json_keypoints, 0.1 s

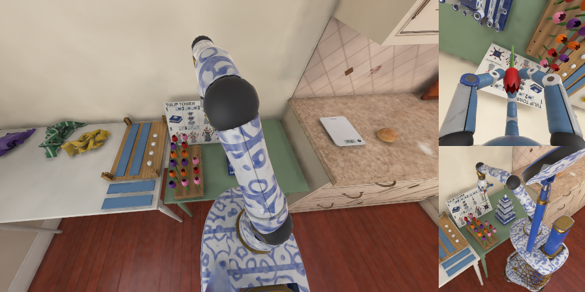R 552 152 405, 7 -3 -100, 10 100 -3, 28, tips 0 -22 146, 19 11 146, -19 11 146. Base. Camera 11 146 866, 57 -4 -82, -7 -100 0
{"arm": {"points": [543.4, 156.0, 524.4, 549.8, 128.2, 405.4, 554.4, 176.1, 404.2], "thumb": [0.0, -22.3, 146.0], "index": [19.3, 10.7, 145.9], "middle": [-18.9, 11.1, 145.8]}, "base": [0.0, 0.0, 0.000]}

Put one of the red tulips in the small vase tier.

{"arm": {"points": [543.3, 126.0, 567.1, 545.0, 100.4, 448.7, 549.4, 133.6, 446.3], "thumb": [0.0, -14.9, 143.0], "index": [10.2, 5.7, 141.9], "middle": [-8.8, 4.9, 140.5]}, "base": [-0.1, 0.0, 0.000]}
